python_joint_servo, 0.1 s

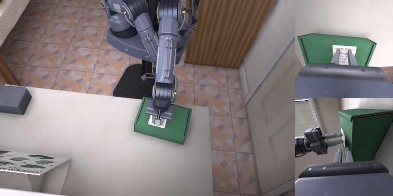R joints -51 76 3 94 39 -67 64, 495 244 855, 92 35 -18, -19 -2 -98, 11. L joints -21 54 -45 70 17 63 -11, 585 256 853, 0 0 -100, 9 -100 0, 25. Torso joints 450. Base. Camera 1107 352 1790, -54 -16 -82, -36 93 5
right.servo_j([-0.887, 1.326, 0.059, 1.636, 0.673, -1.171, 1.114])
right.gripper.move(0.011)
left.servo_j([-0.362, 0.948, -0.787, 1.228, 0.302, 1.097, -0.189])
left.gripper.move(0.025)
torso.move(0.450)
base.move(0.000, 0.000, 0.000)

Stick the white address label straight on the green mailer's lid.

right.servo_j([-0.889, 1.311, 0.062, 1.644, 0.679, -1.166, 1.107])
right.gripper.move(0.014)
left.servo_j([-0.356, 0.955, -0.784, 1.224, 0.304, 1.094, -0.191])
